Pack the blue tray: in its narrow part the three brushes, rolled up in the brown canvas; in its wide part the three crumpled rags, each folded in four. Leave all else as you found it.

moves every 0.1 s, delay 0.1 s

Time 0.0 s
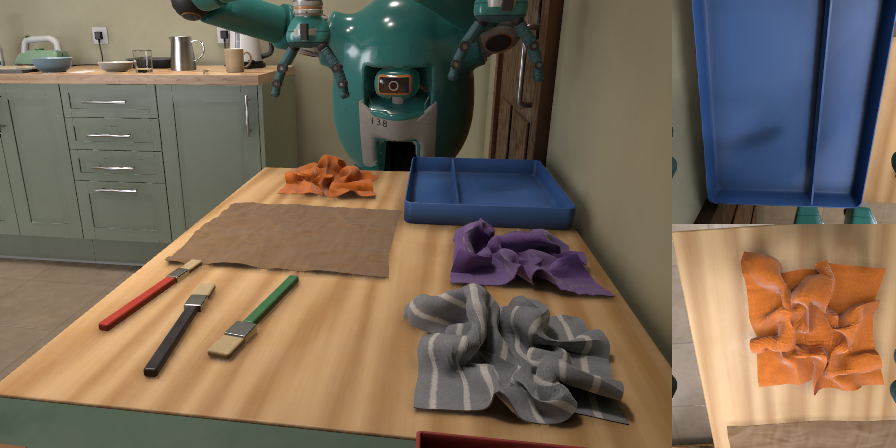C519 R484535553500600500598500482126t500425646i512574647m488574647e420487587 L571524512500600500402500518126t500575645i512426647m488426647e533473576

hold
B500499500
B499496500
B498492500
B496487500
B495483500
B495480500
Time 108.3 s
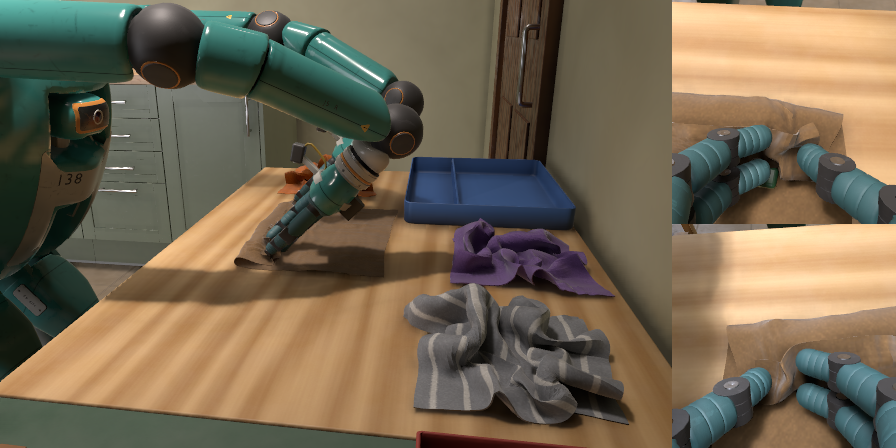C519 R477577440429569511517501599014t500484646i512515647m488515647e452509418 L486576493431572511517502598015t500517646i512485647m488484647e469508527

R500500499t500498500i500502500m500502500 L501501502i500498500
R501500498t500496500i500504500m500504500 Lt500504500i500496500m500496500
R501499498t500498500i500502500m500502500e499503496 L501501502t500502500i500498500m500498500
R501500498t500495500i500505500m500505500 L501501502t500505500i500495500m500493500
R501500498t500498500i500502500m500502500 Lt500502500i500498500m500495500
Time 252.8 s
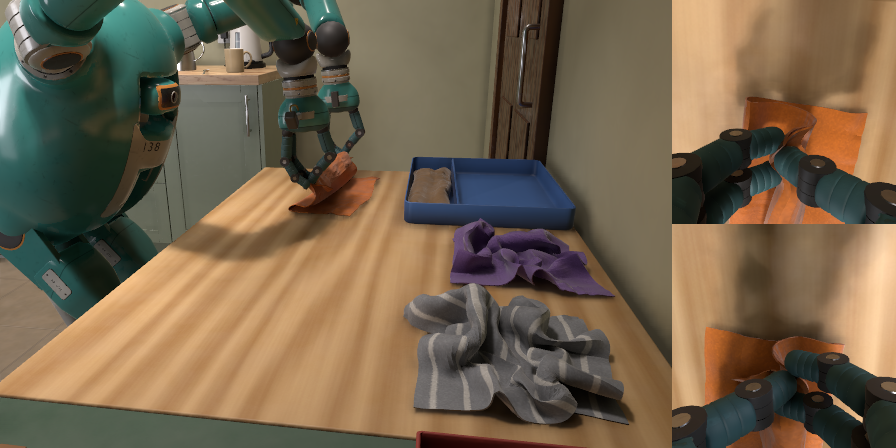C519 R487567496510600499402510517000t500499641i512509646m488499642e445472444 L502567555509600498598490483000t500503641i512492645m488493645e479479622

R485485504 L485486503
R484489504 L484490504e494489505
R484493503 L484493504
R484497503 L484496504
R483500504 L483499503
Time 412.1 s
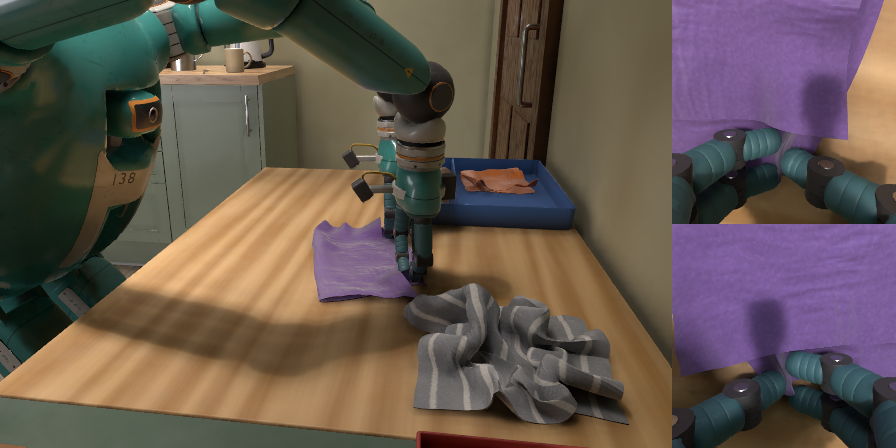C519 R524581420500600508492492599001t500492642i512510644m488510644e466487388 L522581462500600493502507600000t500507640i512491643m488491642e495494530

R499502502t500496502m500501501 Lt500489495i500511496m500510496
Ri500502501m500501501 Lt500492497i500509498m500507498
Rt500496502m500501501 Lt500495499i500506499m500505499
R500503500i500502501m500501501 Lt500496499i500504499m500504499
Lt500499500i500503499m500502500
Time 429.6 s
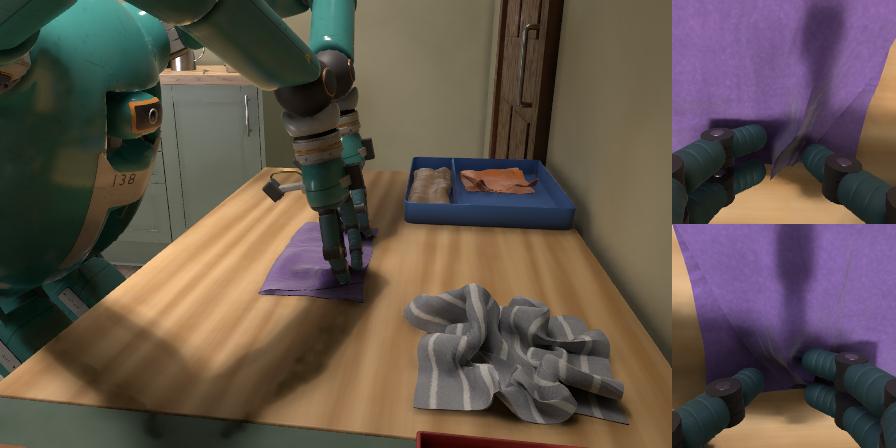C519 R501578418520598497517500599024t500479646i512519647m488520647e451484368 L508578460519598496517500599022t500520645i512481647m488481646e492484528

R500497499500500501500t500495500i500505500m500505500 L500497501501500501500t500506500i500494500m500494500
R501496498500500503500 L501495501501500503500
R501493498501500504500t500496500i500505500m500505500 L501493501501500504500t500505500i500495500m500495500
R501490498501500505500t500497500 L502491501501500505500i500496500m500496500
R501489498501500505500t500496500i500505500m500504500 L501489500501500505500t500504500i500495500m500495500
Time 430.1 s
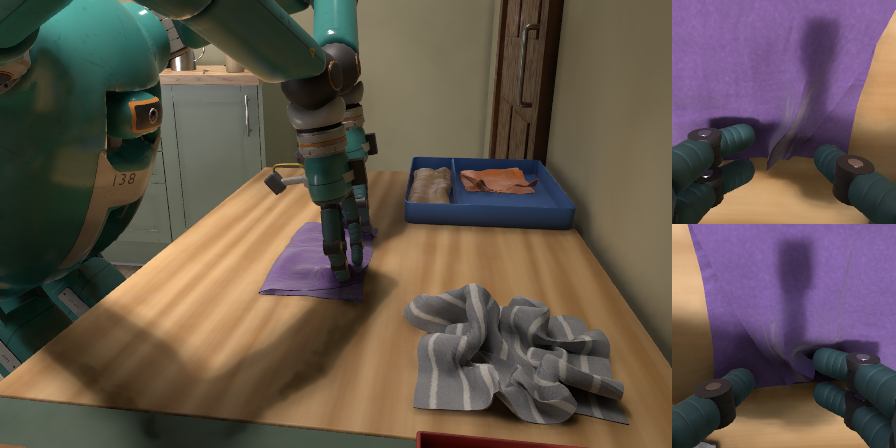C519 R502576417515599498517500599037t500473646i512526647m488526647e451483368 L509576461515599498517500599037t500528646i512474647m488474646e492483528

R501489499501500505500 L501488500500500505500t500504500i500496500
R501489500500500504500t500496500i500504500m500504500 L501488500500500504500t500504500i500496500m500496500
R500488501500500503500t500497500 L501489500501500503500t500504500i500496500m500496500
R500488501500500502500t500495500i500504500m500505500 L501489499501500502500t500504500i500496500m500496500
R501488500500500502500 L500488498500500502500t500504500i500496500m500496500
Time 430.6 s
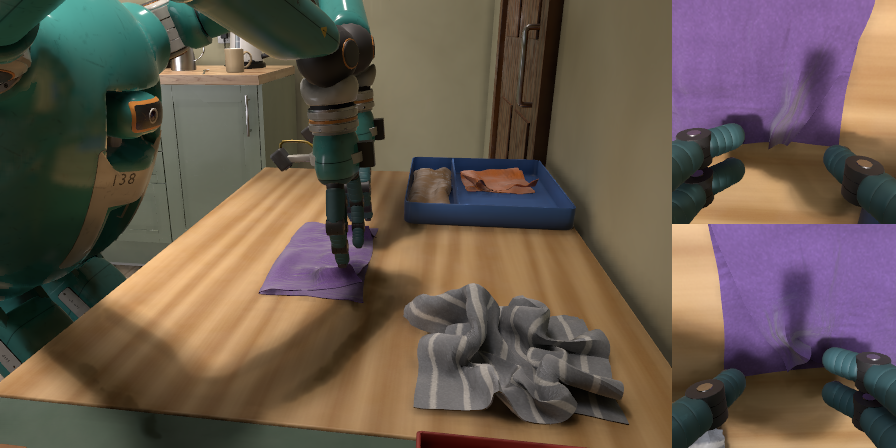C519 R502569417508600499517500599047t500468646i512531647m488531647e451482368 L509570461508600499517500599048t500533646i512468647m488468646e492482530

R501488500501500502500t500495500i500505500m500505500 L500487498500500502500t500504500i500496500m500496500
R501487500 L501487498t500504500i500496500m500496500e497491498
R501486500500500501500t500496500i500505500m500505500 L501486498t500504500i500496500m500496500e497491498
R501486501 L500487498500500501500e498494499
R500492501 L500492499
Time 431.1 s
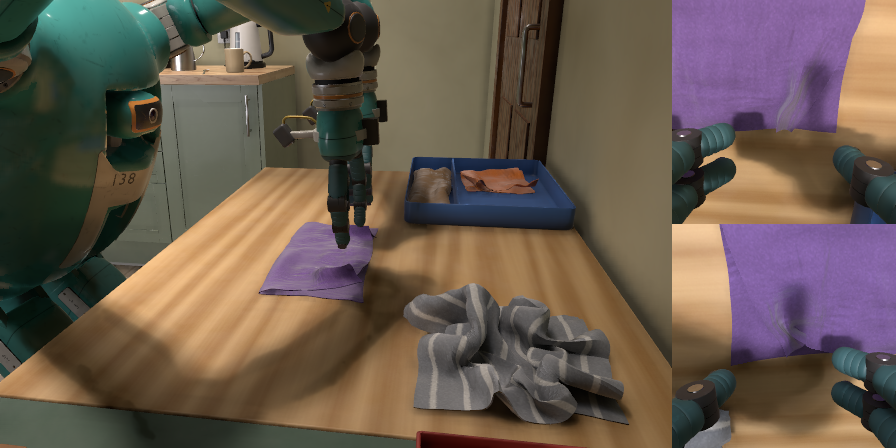C519 R502562417505600499517500599059t500461646i512537647m488538647e449479368 L509562460506600499517500599060t500539645i512462647m488462646e491479529

hold
R500500500
hold
R501501499500499501500t500496500i500504500m500504500 L500501502501501500500t500504500i500496500m500496500
R501504491497494501500e501500501 L503503510503503500500
R502507484495488501500t500496500 L506506519505505500500i500496500m500496500
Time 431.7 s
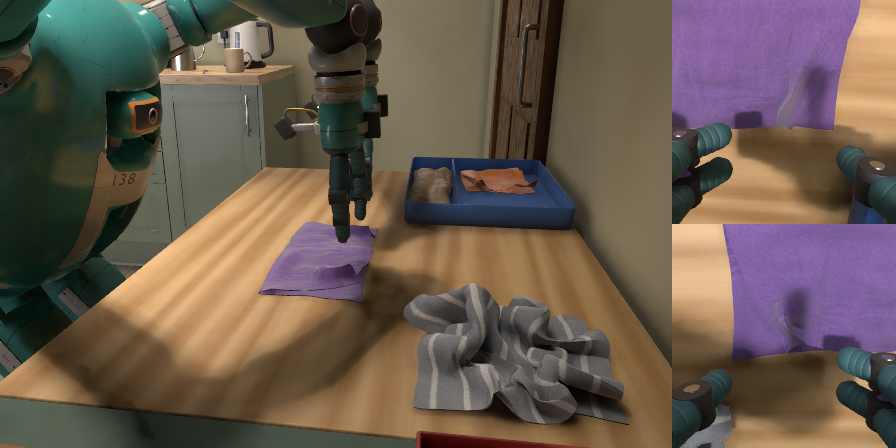C519 R502561417504600499515500599065t500459646i512541647m488541647e449479368 L509561461505600500518499598065t500542645i512460647m488460646e491478530

R502507481494486502500t500494500i500505500m500505500 L507508523506506500500t500505500i500494500m500494500
R502508482494486502500t500496500m500504500 L506509523506507501500t500504500i500496500m500496500
R502509483495488501500t500493500i500507500m500507500 L505509520505506501500t500507500i500493500m500493500
R502509485495489501500t500496500i500504500m500504500 L504509518505505500500t500504500i500497500m500496500
R501509488496491501500t500492500i500508500m500508500e501500501 L504509515505504500500t500508500i500492500m500492500
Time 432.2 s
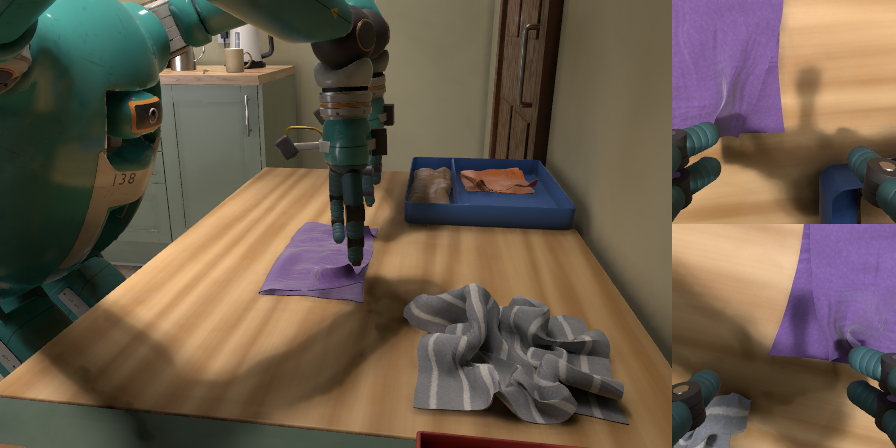C519 R503566407503599490491510599079t500451646i512548647m488548647e449480368 L512566472505599509529490595079t500549646i512452647m488452646e492480534

R501509490497493501500t500497500i500504500m500504500 L504509512504503500500t500503500i500497500m500497500
R501508493498495501500t500492500i500508500m500508500 L503509508502502500500t500508500i500491500m500492500
R500509496498496501500 L501509505501502500500
R500510498499498500500 L500509503i500495500
R500511499 L500510501e501503496
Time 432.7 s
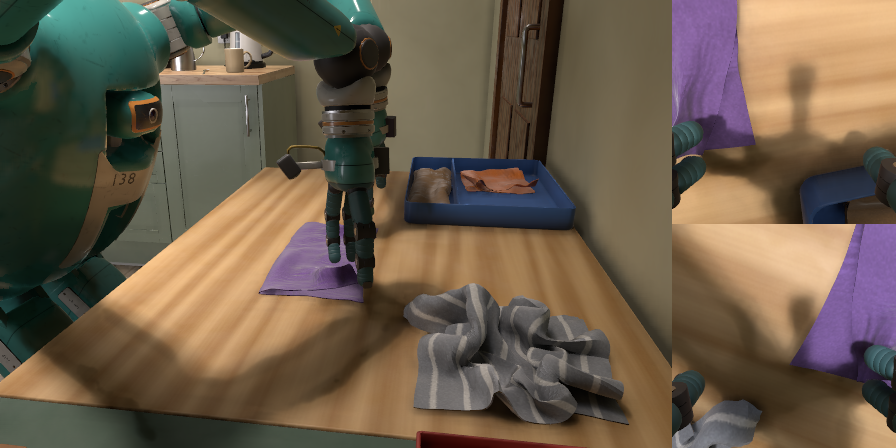C519 R504570403503599485480515597098t500442646i512557647m488557647e450482368 L514571477505599514534485593098t500558646i512443647m488443647e492482535

R500511500 L500511500
R500511500 L500511499
R500510500 L500511500
R500508500 L501508500
R500506500 L500506500
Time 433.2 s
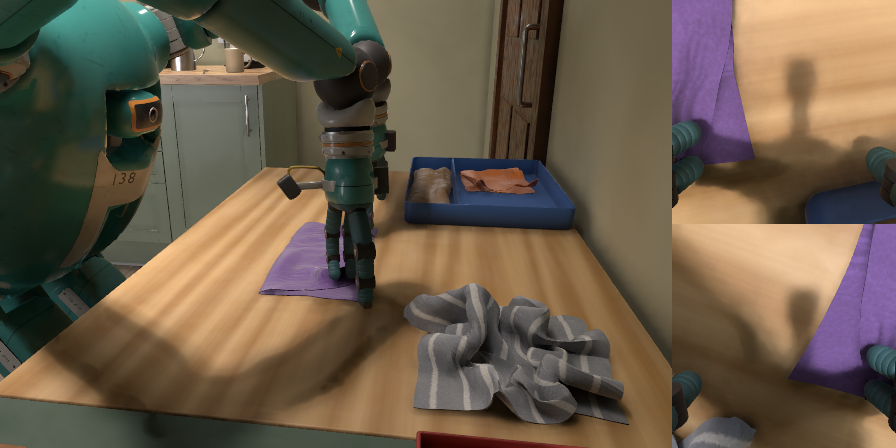C519 R504576403503599486480515597099t500441646i512557647m488558647e452484368 L514576477505599514534485593099t500559646i512442647m488443647e493485534

R500506500 L500505500
R500504499 L500504500
R500503499 L500503501
Ri500501500 L500503501
Rm500500499
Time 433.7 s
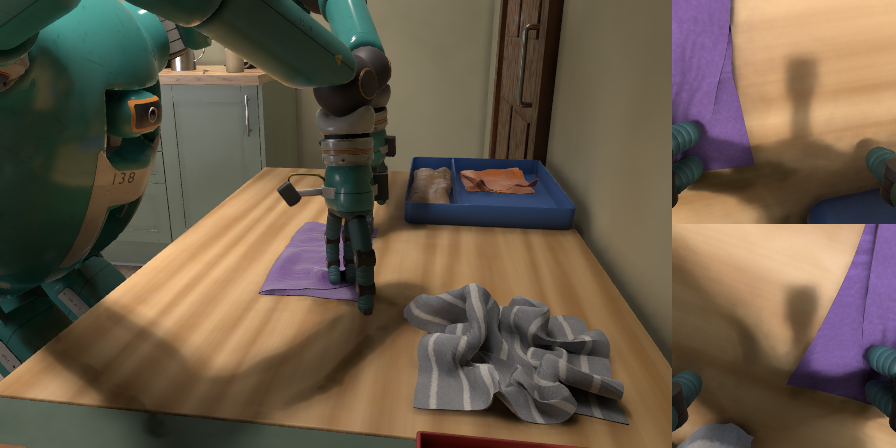C519 R504578403503599486480514597100t500441646i512558647m488558647e452485368 L514578477505599513534486593100t500559646i512442647m488442646e493486534

R500503499 L500502500501500500500
hold
Rm500501500 L500502501
R498502498499503500500 L500502502501499500500
R497502496499506500500i500501500 L499502503501497500500
R497502494499507500500 L499502504501496500500
